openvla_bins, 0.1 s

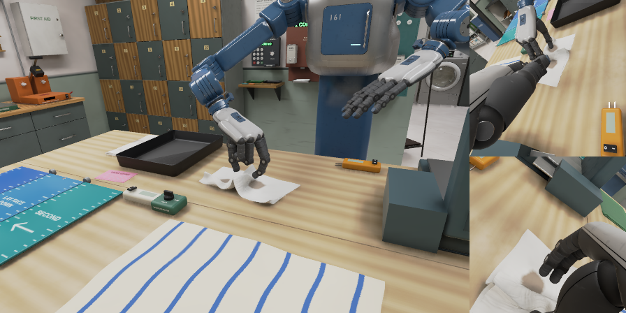R 38 38 892, 4 94 34, 82 17 -54, 56, tips 21 28 177, 33 105 178, 9 105 178, -14 57 94, -30 55 85. L 464 -112 846, 3 93 37, 99 -9 13, 42, tips 79 -148 105, 38 -204 137, 6 -218 145, -25 -205 138, -57 -174 121. Camera 417, -4 -93 -37

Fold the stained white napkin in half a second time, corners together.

129 133 131 127 126 128 104 128 128 128 128 128 128 128 128 128 128 128 128 128 128 128 128 128 128 128 128 128 78 128 128 128 128 128 128 128 128 128 128 128 128 128 128 128
